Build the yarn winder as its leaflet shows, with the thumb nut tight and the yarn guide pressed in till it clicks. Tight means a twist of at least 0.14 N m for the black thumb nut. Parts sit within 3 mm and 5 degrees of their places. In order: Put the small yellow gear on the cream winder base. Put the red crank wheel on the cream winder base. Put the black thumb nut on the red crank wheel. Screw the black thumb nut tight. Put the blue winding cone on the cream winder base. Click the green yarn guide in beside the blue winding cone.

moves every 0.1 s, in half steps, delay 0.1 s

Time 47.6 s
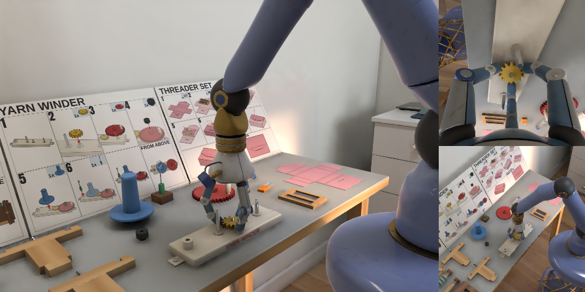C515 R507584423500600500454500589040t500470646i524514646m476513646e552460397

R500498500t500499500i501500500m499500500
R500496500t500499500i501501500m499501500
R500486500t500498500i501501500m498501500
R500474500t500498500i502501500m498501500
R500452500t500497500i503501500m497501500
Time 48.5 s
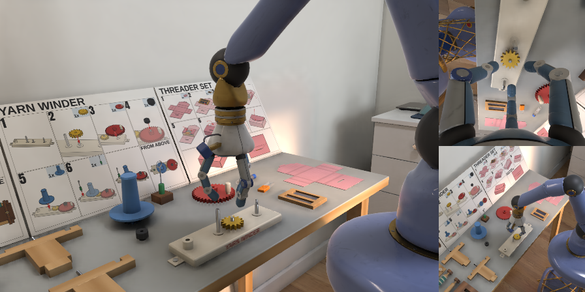C515 R506568427500600500456500590052t500466646i530517646m470517646e562456395

R484482575500512500500i501501501
R481494594500514500500
R478502600500516500500
R476508602500516500500
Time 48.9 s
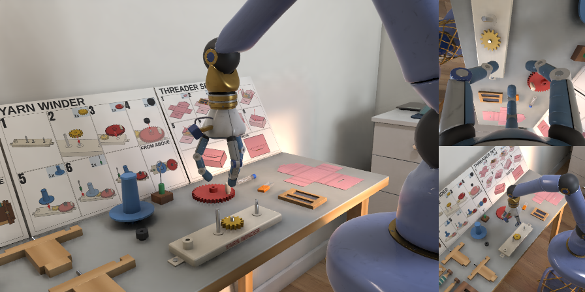C515 R502566444500600500464501593054t500465646i531518647m470517646e555460402

R478510602500516500500
R480516602502514502500
R479520596502514502500
R481524581502516502500
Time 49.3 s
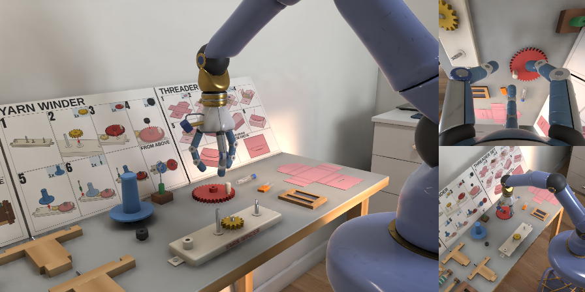C515 R498569465501600499475501597054t500465646i531518647m470517646e545469413

R487526563502516502500
R492524540502512502500
R495522519500508502500
R499514508
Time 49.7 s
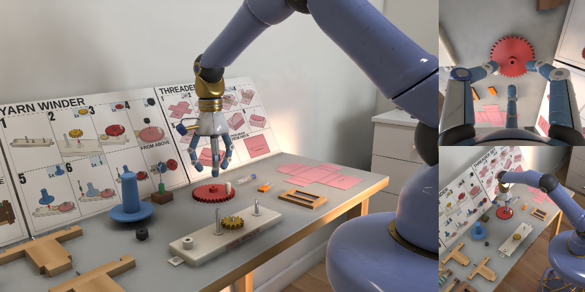C515 R496575475500600499484501599054t500465646i531518647m470517646e541475420

hold
R500500500502500500500
hold
hold
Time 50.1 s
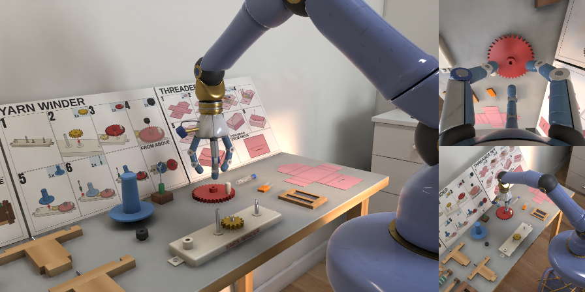C515 R496575475500600500484500599054t500465646i531518647m470517646e540476420

R500500500
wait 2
R499506494t500505501i495497500m504498501
R501514490t500509501m508496501
R501528492t500505500i495497500m504498500
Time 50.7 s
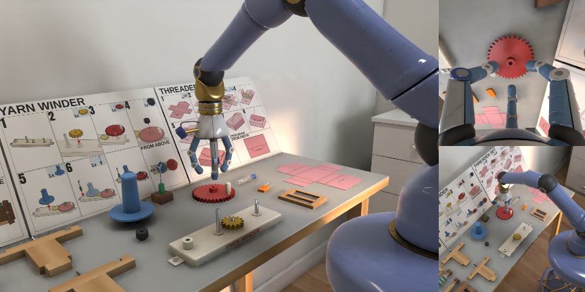C515 R496577474500600500484500599046t500470647i527516647m473516647e540476419

R500538498t500505500i495497500m505497500
R500540500t500504499i496498499m503498499
R500532500t500507498i493496497m508495497
R500522498t500501500i499499500m501499500
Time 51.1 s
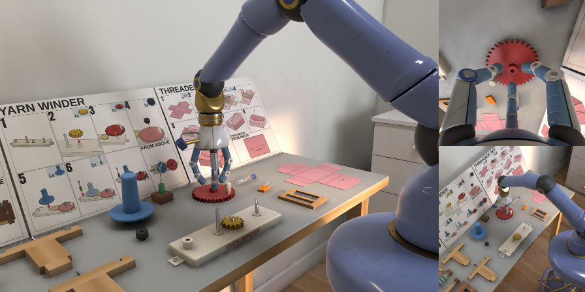C515 R495584474500600500484500599035t500475646i523513646m478513646e538479421

R500514500t500498501
R500506500t500497501
hold
hold
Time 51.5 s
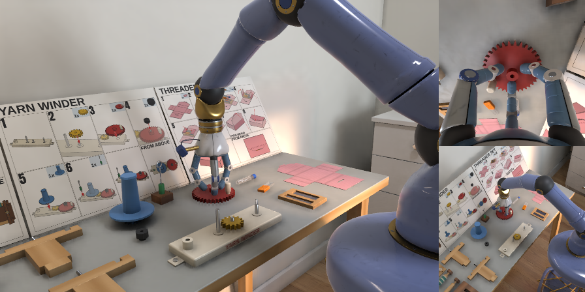C515 R495586474500600500484500599033t500475646i522512646m479512646e537479421

Rt500505500i496498500m504498500
Rt500510500i491495500m509495500
Rt500506498i493496497m507496497
Rt500511495i485492493m515491493
Rt500515492i481489488m520489488
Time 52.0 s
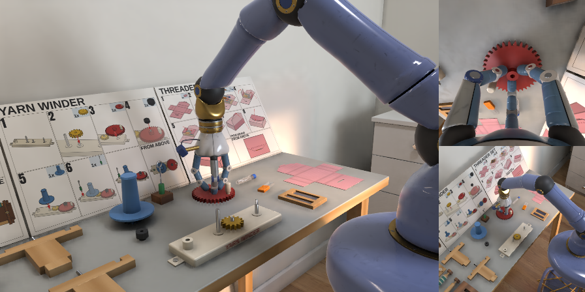C515 R495586474500600500484500599018t500483645i515508645m485508645e537479421

Rt500514494i482490490m518490490
R500492500i483491491
R500480500t500512494m518490490
R505462495500492500500
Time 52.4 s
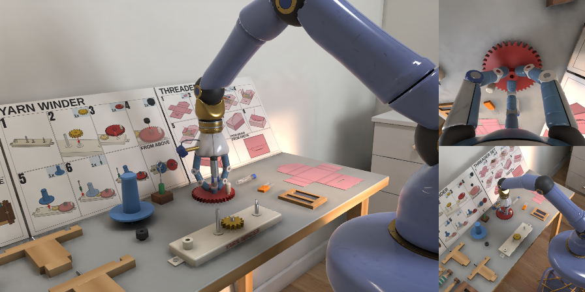C515 R495585474500600500484500599015t500485645i514507645m486508645e538479421

R512442484500478500500i483492490m518490489
R523432464500462500500
R538436442500446500500
R550450424500438498500
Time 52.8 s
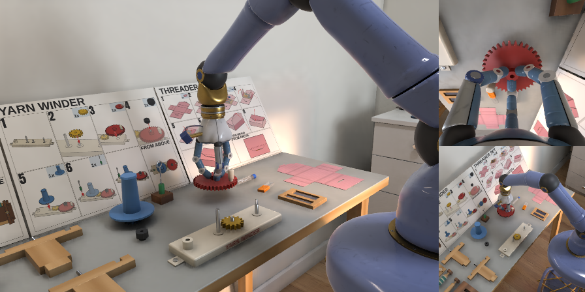C515 R500572467499600501459499591015t500485645i514507645m486508645e547468415

R556466413498436498500
R558480409498436498500
R560490411498436498500
R555500417500436498500
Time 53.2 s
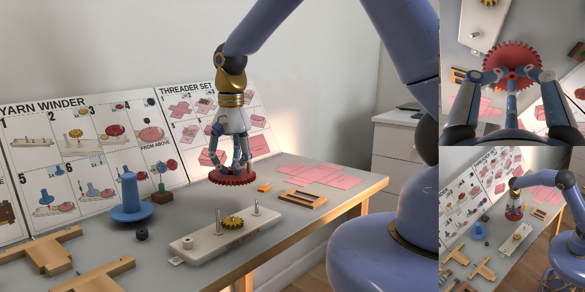C515 R511567450499600501426499567015t500485645i514507645m486508645e562457405

R546510429500436498500
R535514447498442498500
R522516467498456498500
R510514484498472498500
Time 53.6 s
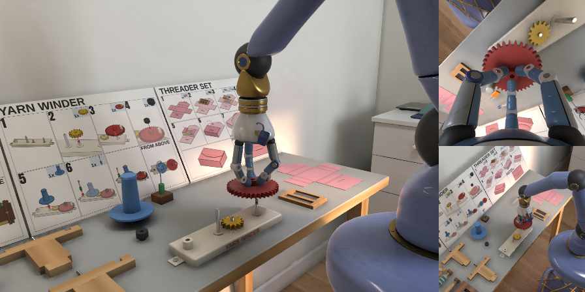C515 R520570437499600501404499529015t500485645i514507645m486508645e569454400

R503508495
hold
R500500500
hold
